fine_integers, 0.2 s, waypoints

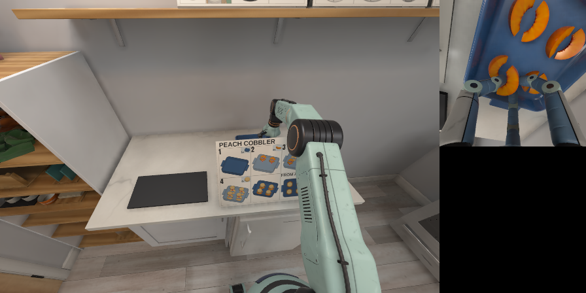R 669 -138 60, 7 -1 -100, 100 -3 7, 24, tips 0 -21 147, 17 11 146, -17 11 147. Base. Camera 52 202 656, 72 -7 -69, -9 -100 0
66893,-13751,6015,22208,21456,677,2412,0,-2069,14707,1651,1075,14628,-1665,1068,14679,0,0,0

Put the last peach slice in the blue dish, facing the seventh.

66905,-13737,5914,22195,21462,681,934,0,-1752,14601,1464,855,14553,-1447,866,14587,8,-7,2
